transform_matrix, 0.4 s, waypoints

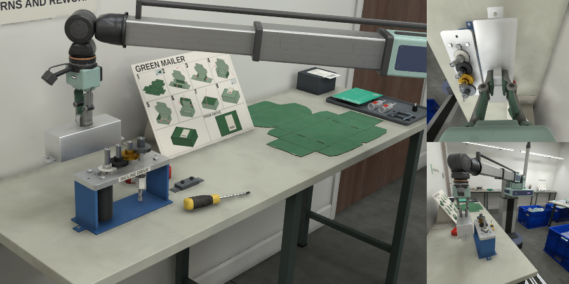R 758 -735 1008, 0 0 -100, -1 -100 0, 13. Camera 1678 520 1581, -69 -62 -38, -68 73 5
matrix: 1.000 -0.009 0.000 0.758 -0.009 -1.000 0.000 -0.735 0.000 0.000 -1.000 1.008; gripper: 0.013

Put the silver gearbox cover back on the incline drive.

matrix: 1.000 0.000 0.000 0.733 0.000 -1.000 0.000 -0.662 0.000 0.000 -1.000 1.070; gripper: 0.000
